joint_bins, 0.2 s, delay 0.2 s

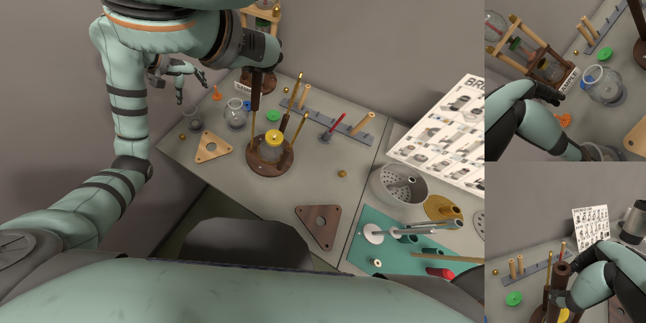R joints 140 26 -95 102 -131 139 -39, 431 -3 1124, 57 0 -82, 1 -100 1, 8, tips 13 25 104, 13 53 105, 5 37 53. L joints 47 20 5 108 94 -140 42, 531 186 972, 0 0 -100, -77 64 0, 81, tips 13 10 103, 18 -89 104, 3 -90 105. Torso joints 220. Base. Head 4 55. Camera 141 6 1321, 43 4 -90, 7 -100 -1

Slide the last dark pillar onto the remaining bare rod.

113 120 124 131 121 121 146 0 128 128 128 128 128 128 128 128 128 128 128 128 128 128 128 128 255 128 128 128 128 128 128 128 128 128 128 128 128 128 128 128
